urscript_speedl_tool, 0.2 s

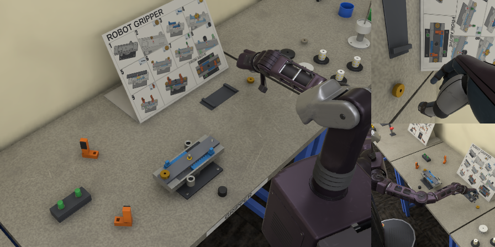R 219 966 1263, 32 70 64, -90 0 45, 23, tips 13 15 104, 13 64 105, 5 37 62, -8 34 55, -18 33 50. Base. Camera 1046, 0 70 72, 100 0 0

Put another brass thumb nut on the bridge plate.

speedl(in_tool([0.083, 0.002, 0.093, 0.00, 0.00, 0.00]), a=5)
rq_move(182)
set_thumb([0.000, 0.000, 0.000])
set_index([0.000, 0.000, 0.000])
set_middle([0.000, 0.000, 0.000])
set_ring([0.000, 0.000, 0.000])
set_little([0.000, 0.000, 0.000])
set_base([0.000, 0.000, 0.00])
